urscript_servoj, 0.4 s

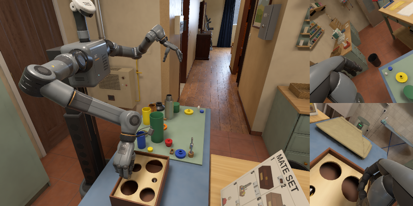R joints 20 96 -56 113 53 -78 144, 413 -553 98, 4 2 -100, -25 -97 -3, 0, tips 17 39 107, 24 50 109, 6 44 71, -13 40 63. L joints 42 60 -21 124 53 -96 51, 567 215 376, 0 0 -100, -100 0 0, 96, tips 17 13 122, 29 -106 123, 6 -107 125, -18 -107 121. Torso joints 801. Base. Camera 589 -1009 663, -12 88 -46, 99 11 -4
servoj([0.3487, 1.6709, -0.9860, 1.9644, 0.9329, -1.3688, 2.5149]) # right
rq_move(255) # right
set_thumb([0.017, 0.039, 0.107]) # right
set_index([0.024, 0.050, 0.109]) # right
set_middle([0.006, 0.044, 0.071]) # right
set_ring([-0.013, 0.040, 0.063]) # right
servoj([0.7304, 1.0437, -0.3702, 2.1729, 0.9297, -1.6840, 0.8946]) # left
rq_move(0) # left
set_thumb([0.017, 0.013, 0.122]) # left
set_index([0.029, -0.106, 0.123]) # left
set_middle([0.006, -0.107, 0.125]) # left
set_ring([-0.018, -0.107, 0.121]) # left
set_torso([0.801])
set_base([0.000, 0.000, 0.0000])

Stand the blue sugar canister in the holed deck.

servoj([0.3491, 1.6688, -0.9866, 1.9613, 0.9329, -1.3690, 2.5132]) # right
rq_move(247) # right
set_thumb([0.016, 0.029, 0.118]) # right
set_index([0.025, 0.067, 0.123]) # right
set_middle([0.006, 0.042, 0.085]) # right
set_ring([-0.013, 0.041, 0.062]) # right
servoj([0.7311, 1.0432, -0.3713, 2.1726, 0.9291, -1.6841, 0.8949]) # left
set_base([0.000, 0.000, -0.0001])
